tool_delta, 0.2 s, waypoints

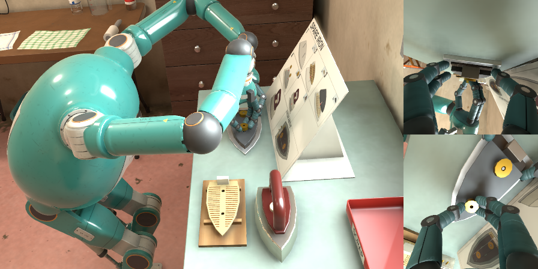R 48 785 1104, 0 100 1, 80 0 61, 16, tips 0 -17 145, 12 16 146, -12 15 146. L 55 807 1212, -13 61 -78, 99 9 -9, 77, tips 0 47 146, 12 -47 147, -12 -46 146. Base. Camera 830, -6 59 81, 100 9 0

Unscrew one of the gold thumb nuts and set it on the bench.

R500501498500500466485t500512495i500490496m500492497 L507500504500501500486t500473497i500541491m500500500
